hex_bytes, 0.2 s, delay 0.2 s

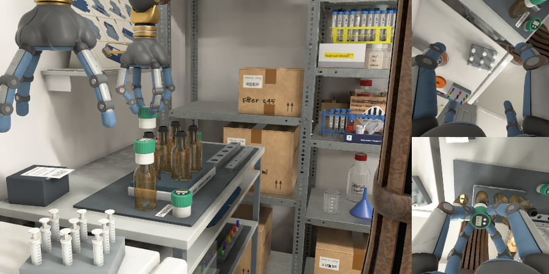R -157 145 1017, 0 100 0, 84 0 54, 44, tips 0 -31 178, 31 0 178, 0 33 178, -32 -1 178. L -253 106 668, 0 100 0, 50 0 87, 195, tips 0 110 179, 110 0 179, 0 -110 179, -110 0 179. Base. Camera 398, 0 22 98, 100 -1 0

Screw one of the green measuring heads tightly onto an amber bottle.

7FF8038097ED7F17F0D9A800800800800800800800800800800800800800800800800800800000800800800800800800800800800800800800800800800
